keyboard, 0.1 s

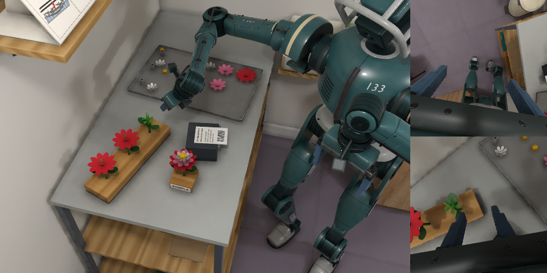R -126 1026 1024, -41 82 40, 70 0 72, 46. L 307 797 561, 0 100 0, -69 0 73, 110. Base. Camera 1197, 0 76 65, 100 0 0

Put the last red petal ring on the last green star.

R> d16 f2 w19 e4
